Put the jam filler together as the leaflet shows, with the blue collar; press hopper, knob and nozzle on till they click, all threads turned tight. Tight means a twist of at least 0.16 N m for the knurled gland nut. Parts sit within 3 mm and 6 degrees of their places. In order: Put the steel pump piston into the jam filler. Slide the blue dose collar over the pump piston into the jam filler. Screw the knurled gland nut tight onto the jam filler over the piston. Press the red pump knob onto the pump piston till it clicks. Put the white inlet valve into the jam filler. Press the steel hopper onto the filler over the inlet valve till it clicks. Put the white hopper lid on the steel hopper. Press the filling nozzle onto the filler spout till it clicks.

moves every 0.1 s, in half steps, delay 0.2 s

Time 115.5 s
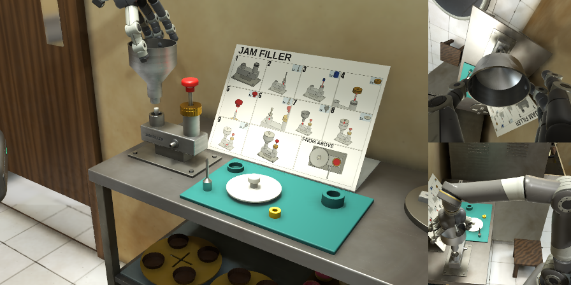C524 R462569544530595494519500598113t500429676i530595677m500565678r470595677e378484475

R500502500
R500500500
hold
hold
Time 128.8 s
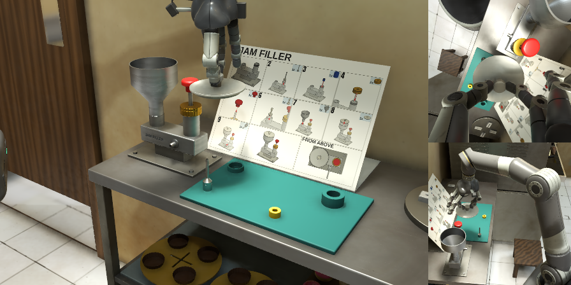C524 R498570509502600505519494598022t500476675i530600675m500521677r470595677e404491473

R421448574501498501500
R420456576
R420466576
R425482573
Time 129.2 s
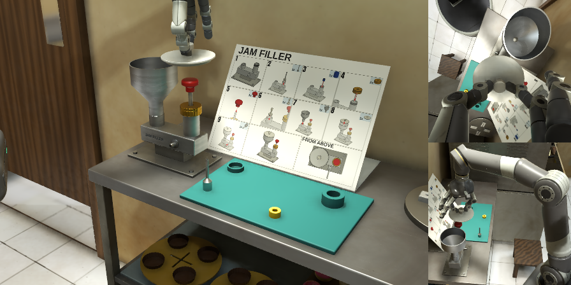C524 R481558526502600506519494598022t500476675i530600675m500521677r470595677e393487474

R432496565
R446514551
R459528539500500500500
R476534524
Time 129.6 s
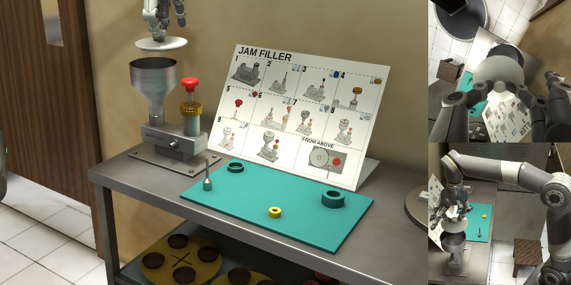C524 R466557540502600506519494598022t500476675i530600675m500521677r470595677e387485476

R486534512
R497526503
R500514500
R500506500
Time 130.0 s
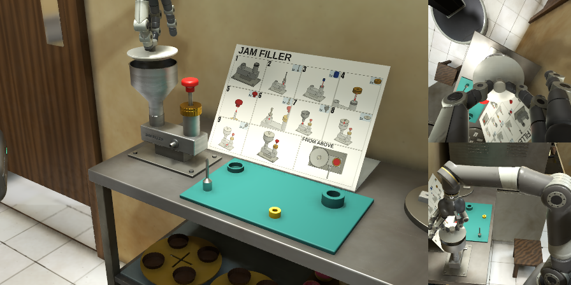C524 R462564544502600505519494598022t500476675i530600675m500521677r470595677e386485476

R499504499
hold
hold
hold
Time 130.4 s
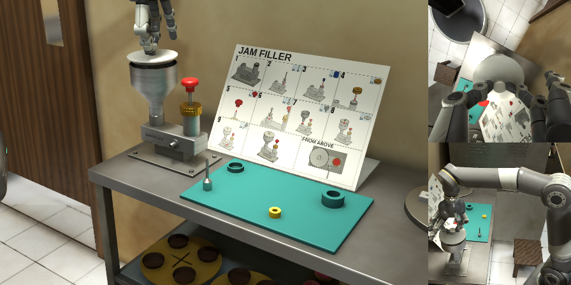C524 R462566543502600506519494598022t500476675i530600675m500521677r470595677e386485476

R503502500
R503506500499498501500
R503510500
R500510500
R499510499
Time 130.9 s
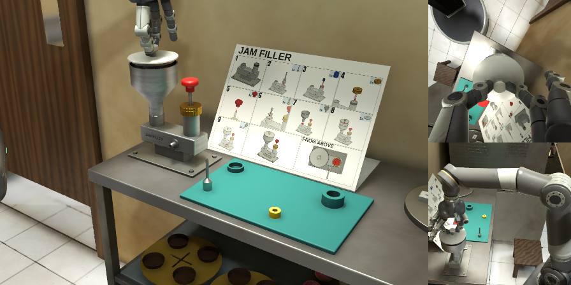C524 R463567544501600505518495598022t500476675i530600675m500521677r470595677e387486477

R500510500
R500510500
R500510500
hold
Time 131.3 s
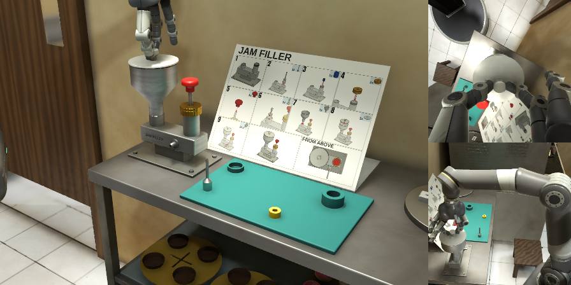C524 R463569544501600505518495598022t500476675i530600675m500521677r470595677e387486477

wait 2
Rt500510497m500485495
R500498500t500503499m500495499
R500490500t500499500m500501500
R501480499501502501500t500498500m500502500
R504466487503504503500t500497500m500503500
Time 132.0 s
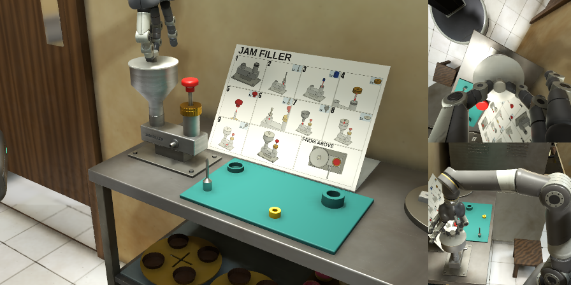C524 R463570544501600505518495598024t500475675i530600675m500522678r470595677e387486477

R510462471503508506500t500496500m500503500
R523484442503518514500t500494500i500512493m500506500r500515492
R534512418505526521500i500514491r500522487
R544534402511536526500i500512492r500522486
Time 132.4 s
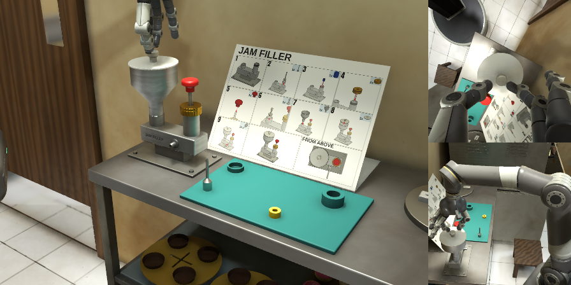C524 R464563539498600507523493597031t500472676i530601674m500526678r470595676e387485475

R543546396516544530500i500513490r500515489
R542554395520548532500i500514489r500509493
R542560395526552531500i500511491r500506495
R541562396530556530500i500505496
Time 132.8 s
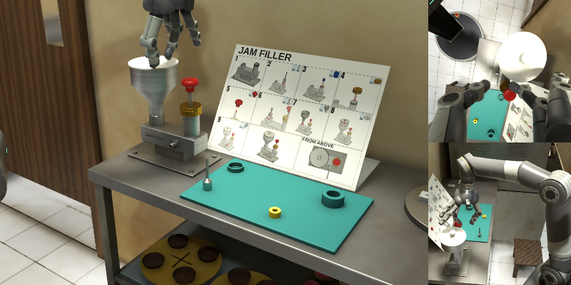C524 R473571517481596520552492585039t500468676i530616664m500530678r470620661e396487471

R541566399531556528500i500502498
R539570401535556524500
R538574402536556520500
R535576408536554514500
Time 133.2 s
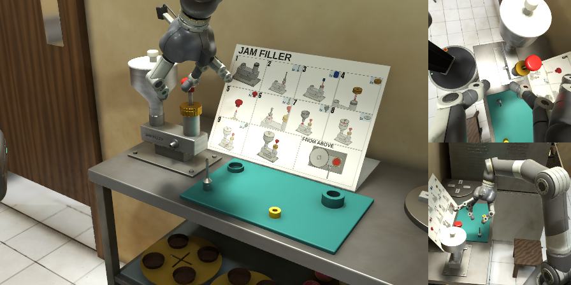C524 R482585495475582551584492553039t500468676i530624658m500530678r470624658e409493461

R536578416536550511500
R534578431531544507500
R529576445524536503500
R521570471518528501500
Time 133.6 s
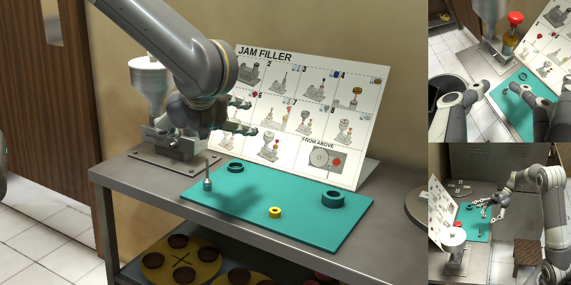C524 R491602476493562578599494514039t500468676i530624657m500530678r470624657e422502447

R517564494514522499500
R511548515508514500500
R504530525504508498500
R500516524501504499500
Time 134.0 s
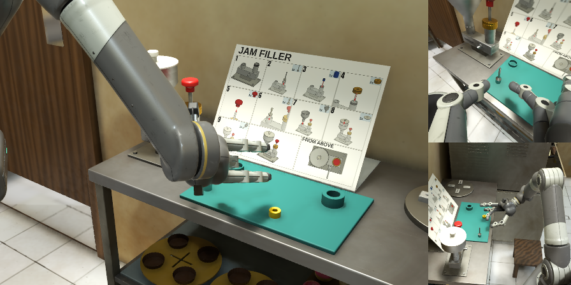C524 R496616471508550586600495493039t500468676i530624657m500530678r470624657e430510441

R499508516
R500504508
R499502507
hold
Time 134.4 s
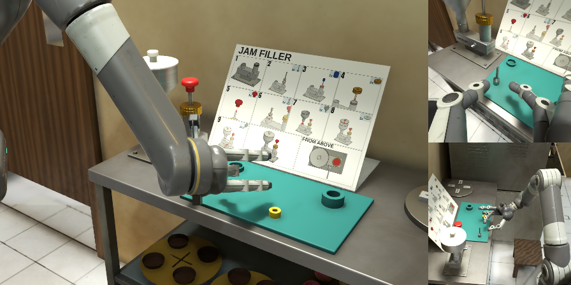C524 R497620475511549586599494491039t500468676i530624657m500530678r470624657e431511441

hold
hold
R499506510t500504500m500496500
R500510521
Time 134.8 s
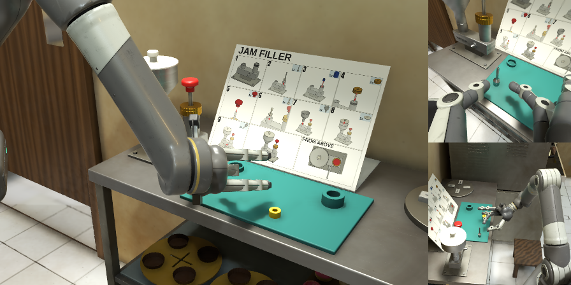C524 R497620476511549586599494491039t500468676i530624657m500530678r470624657e431511442

R500512527t500504500m500496500
R500512524t500504500m500496500
R499508518t500504500m500496500
R501504511t500501500m500498500
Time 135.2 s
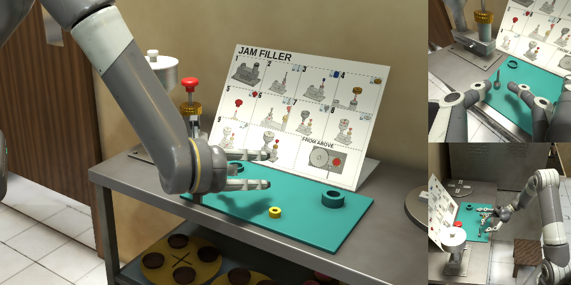C524 R496623481511549586599494491030t500472675i530624657m500525678r470624657e432511443

R500502506t500505499i500497503m500491498r500497502
R499502501t500501500i500500499m500498500r500500499
Rt500507498i500497503m500491497r500497503
R500500500t500500501i500502498m500503501r500503498
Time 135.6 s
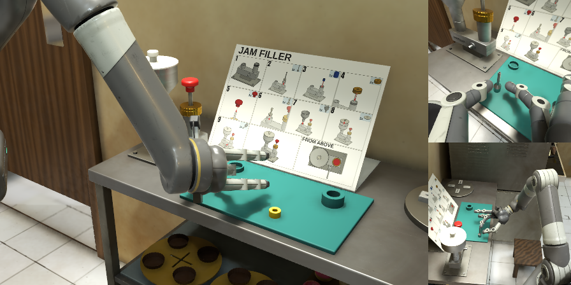C524 R497623482511549586599494491021t500476675i530624658m500519677r470622659e432511444

hold
Ri500503497
R500500503t500503501m500498501
R499508513499500499500t500505500m500496500
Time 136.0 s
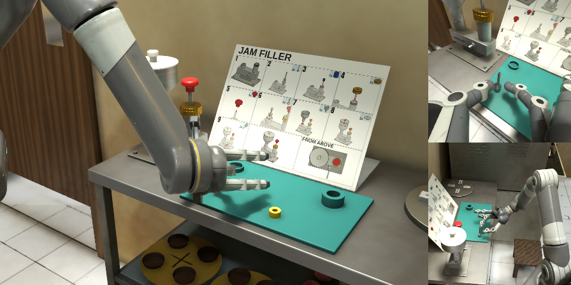C524 R497623482511549586599494491022t500476676i530625657m500521678r470625657e432511444

R501514523t500505500m500495500
R501512523t500506500m500495500
R499508516t500505500m500496500
Rt500505500m500495500
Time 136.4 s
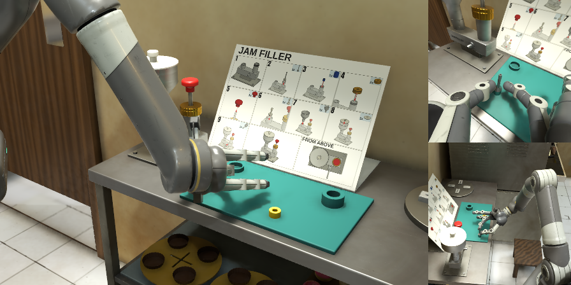C524 R497626486511550586599494491012t500481676i530625657m500516678r470625657e433512446

Rt500506500m500495500
Rt500505500m500495500
Rt500504498i500499501m500494497r500499500
R500502500t500512494i500494505m500481490r500496503
